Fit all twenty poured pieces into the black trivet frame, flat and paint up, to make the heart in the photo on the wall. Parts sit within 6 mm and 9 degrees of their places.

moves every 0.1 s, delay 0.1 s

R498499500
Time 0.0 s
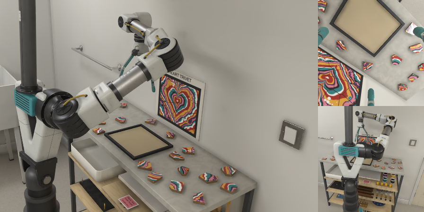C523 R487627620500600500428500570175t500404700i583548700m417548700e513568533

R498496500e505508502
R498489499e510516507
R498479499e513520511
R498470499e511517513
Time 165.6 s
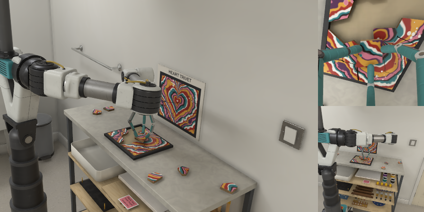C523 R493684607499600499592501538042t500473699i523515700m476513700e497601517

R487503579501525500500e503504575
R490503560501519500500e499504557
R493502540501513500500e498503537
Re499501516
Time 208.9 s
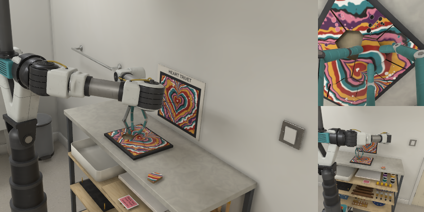C523 R482689620499600500570501571037t500475699i522513699m478512699e499605531

R499499500500501499500
hold
hold
hold
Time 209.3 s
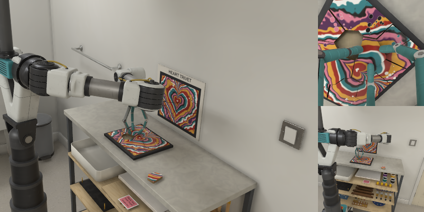C523 R482689621499600500571500571037t500475699i522513699m478512699e499605531

R499499500
hold
hold
R500500500
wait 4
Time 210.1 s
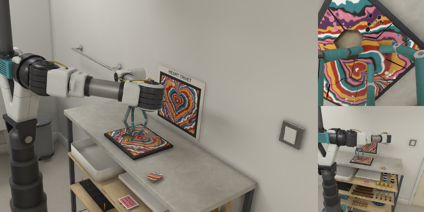C523 R483689621499600500571500571037t500475699i522513699m478512699e499606531

Rm514493496
Rt500505499i492495498m509496498
Rt500497500i501501499m499501499
Rt500491500i507504500m493505500
Rt500490500i508505500m491506500
Rt500494501m493504501
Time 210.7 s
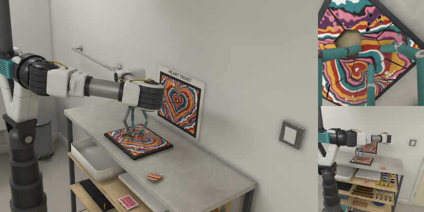C523 R483689621500600500571500571047t500469699i526515699m474515699e499606531

hold
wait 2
R498497500m501500500
R499495499
R500492495500501500500
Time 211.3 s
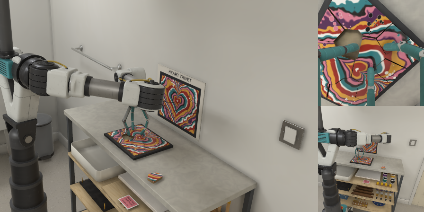C523 R483689621500600500571500571056t500466700i530517699m470517700e499606531

R503489487500503500500
R509489468500508500500
R515491448500514500500
R521494428500519500500
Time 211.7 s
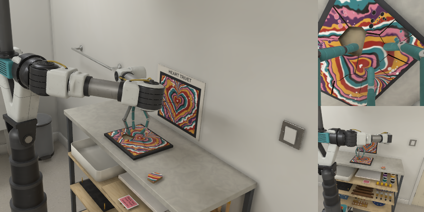C523 R484687617500600500573500568056t500466700i530517699m470517700e499604527

R524496417499522500500
R526498411499523500500
R526498409499524500500
R527499408499524500500
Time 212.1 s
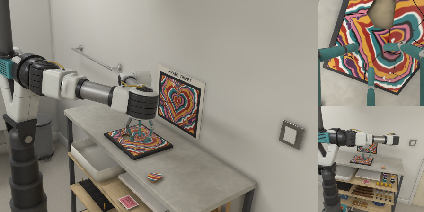C523 R493685590499600500588500548056t500466700i530517699m470517700e489602495

R527498408499524500500
R527498409499524499500
R527498409499524499500e443489436
R525498413499522499500e445492445
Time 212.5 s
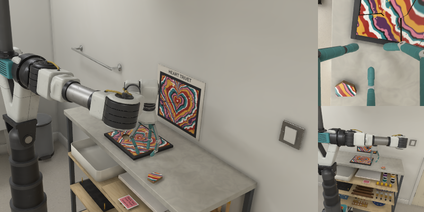C523 R500685564499600500596501527056t500466700i530517699m470517700e477599476

R522498421499520500500
R516498441500516500500
R510499461499511500500
R505499480
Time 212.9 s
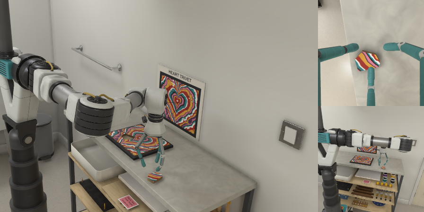C523 R508685539499600500600501504056t500466700i530517699m470517700e461596461

hold
hold
hold
hold
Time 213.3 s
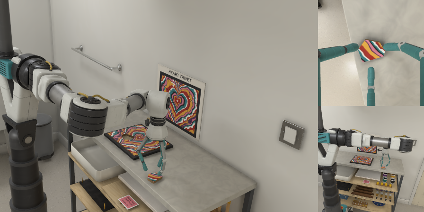C523 R509685533500600500600500499056t500466700i530517699m470517700e458596459

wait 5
R499501501
R499504501501500499500
R500509500
R499512500
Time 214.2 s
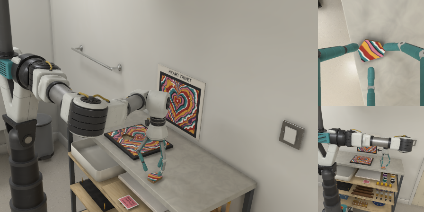C523 R509686534500600500600500499056t500466700i530517699m470517700e458596459

R499513500
R499512500
R499509501
R499506500
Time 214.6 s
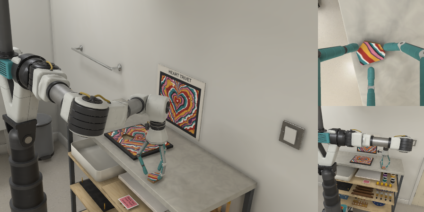C523 R510690534500600500600500499056t500466700i530517699m470517700e459596460

hold
hold
hold
hold
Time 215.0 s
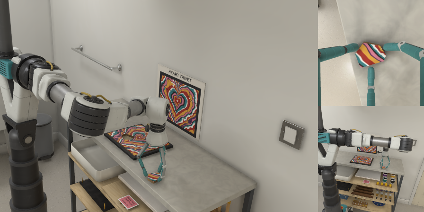C523 R510692534500600500600500499056t500466700i530517699m470517700e459595460

hold
Rt500504500i498499501m503498500
Rt500509500i493496501m508495500
Rt500513500i490494500m511494500
Rt500507500i489494500m506496500
Rt500504498i495497498m505497498
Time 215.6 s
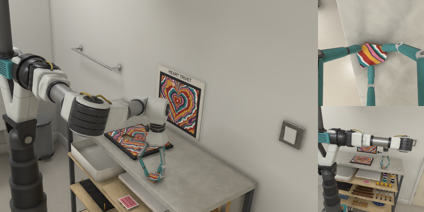C523 R510692534500600500600500499045t500472700i526515700m475515700e459595460

Rt500509497i489494496m512492496
Rt500511497i487493496m514492496
R498499500i486492496m515491496
R498498500
R499497500t500511497
R499496501
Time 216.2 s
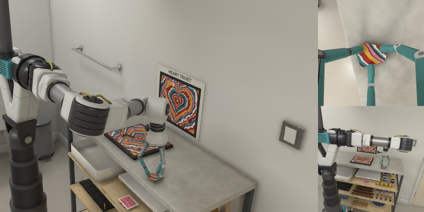C523 R510691533500600500600500499039t500476699i523513699m477514700e459595460

R499493501
R498489501
R497483502500499500500
R495478507500496500500
